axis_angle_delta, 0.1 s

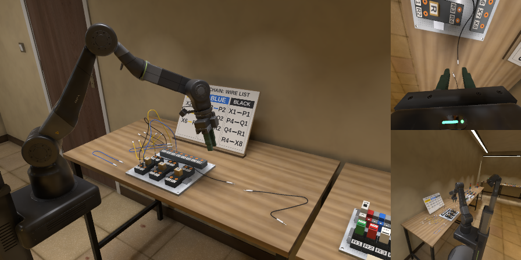R 483 -439 165, 5 -20 -98, 97 26 0, 30. Base. Camera -372 -1022 677, 73 56 -39, 59 -80 -5

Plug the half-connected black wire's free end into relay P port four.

position: 1.1 0.3 -1.8; rotation: -0.96 -0.26 -0.07 7.5; gripper: 2.6
base: 0.0 0.0 0.0
